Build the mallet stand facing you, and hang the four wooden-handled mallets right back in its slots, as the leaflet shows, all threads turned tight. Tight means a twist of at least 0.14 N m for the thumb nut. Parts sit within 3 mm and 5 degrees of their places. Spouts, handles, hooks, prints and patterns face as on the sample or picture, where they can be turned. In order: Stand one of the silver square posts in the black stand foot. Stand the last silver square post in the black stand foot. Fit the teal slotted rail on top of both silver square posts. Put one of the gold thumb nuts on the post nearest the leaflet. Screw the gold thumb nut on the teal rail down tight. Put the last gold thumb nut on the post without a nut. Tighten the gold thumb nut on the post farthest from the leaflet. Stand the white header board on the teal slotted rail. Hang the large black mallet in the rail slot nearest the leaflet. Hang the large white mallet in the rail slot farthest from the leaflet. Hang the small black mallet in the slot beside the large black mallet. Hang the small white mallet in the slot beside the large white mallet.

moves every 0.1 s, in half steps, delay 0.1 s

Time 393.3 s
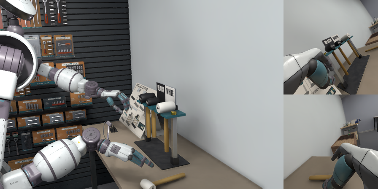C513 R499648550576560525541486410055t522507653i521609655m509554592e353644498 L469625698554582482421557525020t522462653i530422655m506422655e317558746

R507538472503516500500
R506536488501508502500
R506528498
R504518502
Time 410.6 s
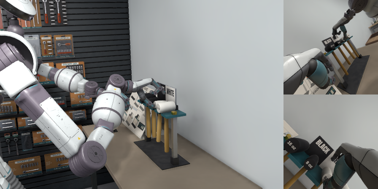C513 R519595637566574510564437543048t521511653i521606654m509554593e444625520 L469625698554582482421557525020t522462653i530422655m506422655e317558747

R500502500
R499502498t500503500
R496502498
R492498496
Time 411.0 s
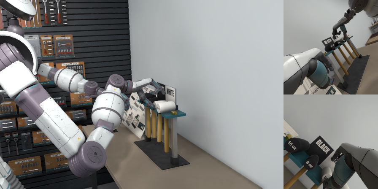C513 R519595636566574510564437543048t521512654i521606654m509554593e443625519 L469625698554582482421557525020t522462653i530422655m506422655e317558747

R482492493
R473486490t500501499
R465480486t500498499
R465478486e500498493
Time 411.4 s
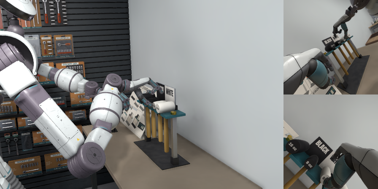C513 R514593635566574510564437543046t522513653i521606654m509554593e442626519 L469625698554582482421557525020t522462653i530422655m506422655e317558747

R474482489t500497500
R485488494
hold
hold
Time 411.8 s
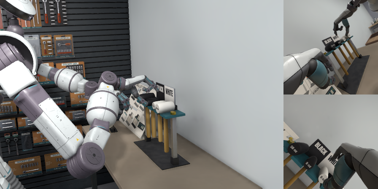C513 R510590633566574510564437543049t522510653i521606654m509554593e442626518 L469625698554582482421557525020t522462653i530422655m506422655e317558746

hold
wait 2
R504504489
R509508476
R519516451
